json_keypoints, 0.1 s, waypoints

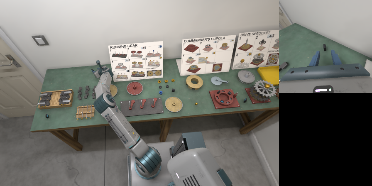R 408 -755 70, 54 -64 -55, -76 -65 1, 38. Base. Camera 97 170 1127, -2 -53 -84, -100 8 -3
{"arm": {"points": [343.7, -678.5, 135.1, 430.7, -736.5, 69.4, 386.2, -774.2, 69.8]}, "base": [0.0, 0.0, 0.000]}

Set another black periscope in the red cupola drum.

{"arm": {"points": [351.3, -685.2, 132.9, 434.4, -746.6, 67.3, 397.5, -777.9, 67.6]}, "base": [0.8, 0.0, 0.000]}
